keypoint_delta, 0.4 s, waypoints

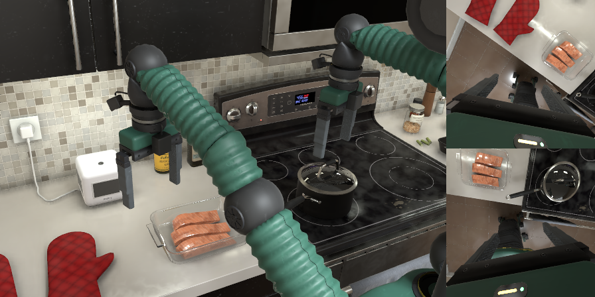R 273 498 927, 0 100 -1, 67 1 74, 110. L -127 524 758, 0 100 -1, 67 1 74, 110. Base. Camera 855, 2 49 87, 100 -3 0

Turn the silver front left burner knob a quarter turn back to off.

R496499494500500502500499502 L496500495500500501500501501 B517510612
